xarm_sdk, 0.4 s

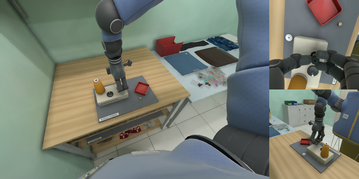R 528 -24 95, 1 0 -100, -97 -24 -1, 7, tips 0 -17 158, 15 12 160, -15 13 160. Camera 130 -22 546, 61 -14 -78, -23 -97 0
arm.set_servo_cartesian([528.1, -24.0, 95.4, -179.6, 0.2, -76.1])
arm.set_gripper_position(37)
arm.move_thumb(0.0, -16.7, 158.0)
arm.move_index(15.2, 12.4, 159.6)
arm.move_middle(-15.2, 12.5, 159.9)

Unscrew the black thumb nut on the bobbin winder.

arm.set_servo_cartesian([527.4, -21.7, 96.4, -179.4, -0.4, -30.4])
arm.set_gripper_position(0)
arm.move_thumb(0.0, -13.0, 155.8)
arm.move_index(15.2, 8.6, 157.7)
arm.move_middle(-15.2, 9.2, 158.5)
